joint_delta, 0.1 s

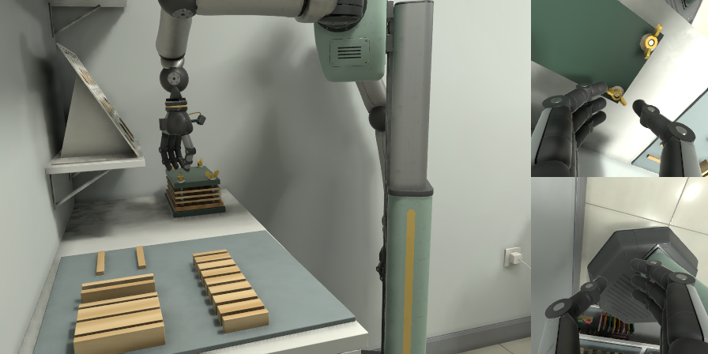R joints -26 15 -57 38 15 -11 -81, -98 -229 511, 1 0 -100, -71 71 -1, 31, tips 0 -25 145, 23 23 146, 0 24 147, -23 23 146. L joints 93 30 -110 100 -71 0 124, 506 148 1010, -1 0 -100, -81 58 1, 34, tips 0 27 145, 23 -25 147, 0 -25 146, -23 -25 147. Torso joints 893. Base. Camera 32 1357 1236, 19 -96 -21, -98 -19 -3

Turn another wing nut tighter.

R500500500500500500500499t500500500i500500501m500499500r500500500 L499502503499498500515499t500500500i500500500m500500500r500500500 B500500500
